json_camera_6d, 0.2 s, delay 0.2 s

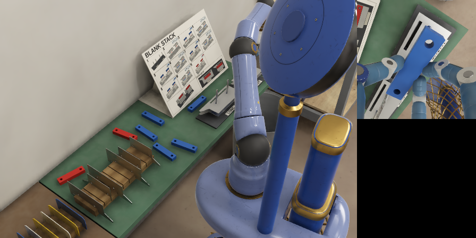R 315 -276 2033, -9 65 75, 79 51 -35, 20, tips 0 -25 147, 11 10 143, -10 10 143. Base. Camera 1379, -1 -72 -70
{"arm": {"position": [0.315, -0.276, 2.033], "rotation": [0.611, -0.559, 0.561, 0.786, 0.510, -0.349], "gripper": 0.020, "thumb": [0.000, -0.025, 0.147], "index": [0.011, 0.010, 0.143], "middle": [-0.010, 0.010, 0.143]}, "base": [0.000, 0.000, 0.000]}

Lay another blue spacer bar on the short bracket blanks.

{"arm": {"position": [0.314, -0.271, 2.037], "rotation": [0.611, -0.566, 0.554, 0.787, 0.507, -0.350], "gripper": 0.005, "thumb": [0.000, -0.013, 0.142], "index": [0.007, 0.003, 0.140], "middle": [-0.005, 0.003, 0.140]}, "base": [0.000, 0.000, 0.000]}
